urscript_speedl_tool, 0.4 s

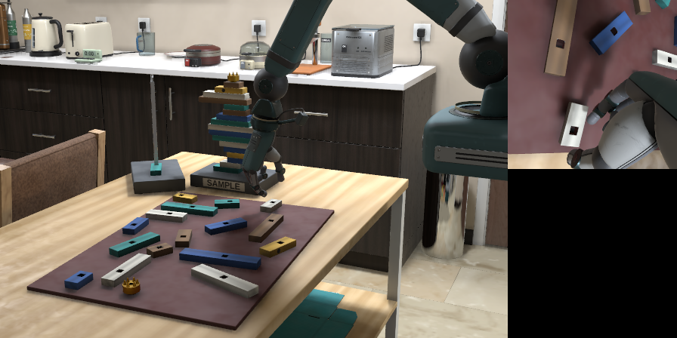R 37 459 1484, 37 84 39, -73 52 -43, 23, tips 15 20 124, 15 74 126, 6 43 74. Base. Camera 526, 0 27 96, 100 1 0

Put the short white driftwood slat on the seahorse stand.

speedl(in_tool([0.003, 0.006, 0.009, -0.48, 0.51, 1.37]), a=5)
rq_move(191)
set_thumb([0.000, 0.000, 0.000])
set_index([0.000, 0.000, 0.000])
set_middle([0.000, 0.000, 0.000])
set_base([0.000, 0.000, 0.000])
